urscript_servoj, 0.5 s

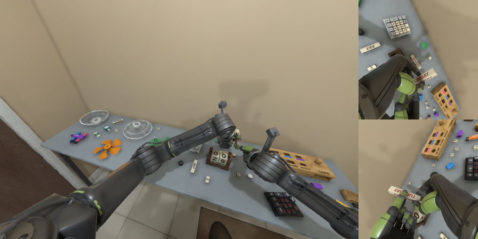R joints 52 40 -61 121 20 -87 163, 544 -112 174, 68 57 -47, 37 -81 -45, 5, tips 16 33 124, 16 61 125, 7 45 63, -10 43 56, -22 42 51. L joints 60 2 -55 87 33 -87 157, 575 -95 192, 42 -79 -44, -31 -58 76, 9, tips 15 -30 124, 15 -63 125, 7 -44 74, -10 -40 66, -21 -39 59. Torso joints 396. Base. Head 17 36. Camera 107 46 602, 77 23 -59, 30 -95 1
servoj([0.9107, 0.7028, -1.0640, 2.1072, 0.3437, -1.5155, 2.8483]) # right
rq_move(241) # right
set_thumb([0.016, 0.033, 0.124]) # right
set_index([0.016, 0.061, 0.125]) # right
set_middle([0.007, 0.045, 0.063]) # right
set_ring([-0.010, 0.043, 0.056]) # right
set_little([-0.022, 0.042, 0.051]) # right
servoj([1.0516, 0.0427, -0.9549, 1.5103, 0.5759, -1.5242, 2.7333]) # left
rq_move(232) # left
set_thumb([0.015, -0.030, 0.124]) # left
set_index([0.015, -0.063, 0.125]) # left
set_middle([0.007, -0.044, 0.074]) # left
set_ring([-0.010, -0.040, 0.066]) # left
set_little([-0.021, -0.039, 0.059]) # left
set_torso([0.396])
set_base([0.000, 0.000, 0.0000])
set_head([0.3054, 0.6298])

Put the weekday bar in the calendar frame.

servoj([0.9090, 0.7031, -1.0650, 2.1067, 0.3418, -1.5138, 2.8492]) # right
rq_move(255) # right
set_thumb([0.017, 0.043, 0.121]) # right
set_index([0.018, 0.050, 0.122]) # right
set_ring([-0.010, 0.042, 0.056]) # right
set_little([-0.021, 0.041, 0.051]) # right
servoj([1.0546, 0.0479, -0.9597, 1.5112, 0.5812, -1.5207, 2.7363]) # left
rq_move(255) # left
set_thumb([0.016, -0.042, 0.121]) # left
set_index([0.017, -0.052, 0.122]) # left
set_middle([0.007, -0.044, 0.071]) # left
set_ring([-0.010, -0.040, 0.063]) # left
set_little([-0.021, -0.039, 0.056]) # left
set_base([0.000, 0.000, 0.0001])
set_head([0.3051, 0.6279])
